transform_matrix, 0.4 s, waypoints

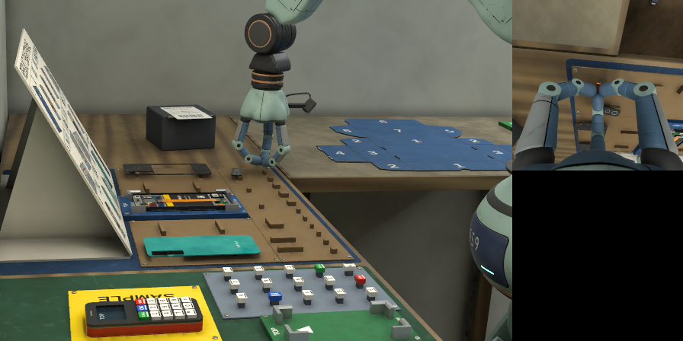R 400 -286 18, 1 -1 -100, 32 95 -1, 4, tips 0 -11 133, 9 6 134, -7 5 133. Base. Camera 622 1274 435, -13 -96 -26, -99 12 6
matrix: -0.949 0.316 0.006 0.400 0.316 0.949 -0.009 -0.286 -0.008 -0.006 -1.000 0.018; gripper: 0.004; thumb: 0.000 -0.011 0.133; index: 0.009 0.006 0.134; middle: -0.007 0.005 0.133
base: 0.000 0.000 0.000

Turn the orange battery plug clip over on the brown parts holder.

matrix: -0.957 0.291 0.006 0.400 0.291 0.957 -0.008 -0.286 -0.008 -0.006 -1.000 0.009; gripper: 0.001; thumb: 0.000 -0.008 0.132; index: 0.007 0.003 0.131; middle: -0.006 0.004 0.132
base: 0.000 0.001 0.000
